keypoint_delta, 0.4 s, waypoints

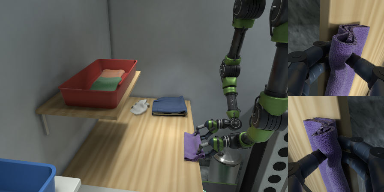R 349 776 1030, -68 73 10, 70 68 -21, 4, tips 0 -13 146, 12 9 146, -12 7 147. L 322 777 859, -68 73 10, -72 -69 8, 0, tips 0 13 145, 12 -4 146, -12 -3 146. Base. Camera 806, 0 43 90, 100 0 0

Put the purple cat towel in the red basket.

R418351511521522498518513499t500534479i500474486m500474485 L418351512519518495522515495t500467479i500525485m500525485 B500500500
